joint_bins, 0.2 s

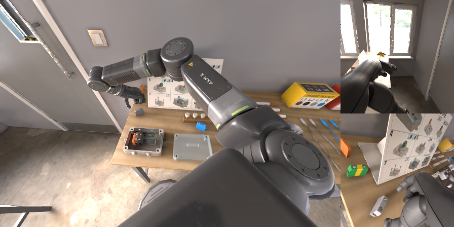R joints 98 8 -112 69 87 -105 150, 520 -116 106, 0 1 -100, -4 -100 -1, 43, tips 15 7 124, 16 86 125, 6 43 74, -10 40 66, -22 40 59. L joints 76 122 -30 139 76 -71 102, 295 446 448, 74 -9 -66, -40 -86 -33, 96, tips 15 12 123, 21 -106 124, 4 -106 125, -13 -107 122, -28 -104 102. Torso joints 347. Base. Head -32 50. Camera 60 -38 553, 53 -34 -78, -54 -84 1

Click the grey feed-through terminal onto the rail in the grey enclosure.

127 126 128 121 129 126 126 113 128 128 128 128 128 128 128 128 128 128 128 128 128 128 128 128 128 128 128 128 128 128 255 128 128 128 128 128 128 128 128 128 128 128 128 128 128 128 128 128 128 128 128 128
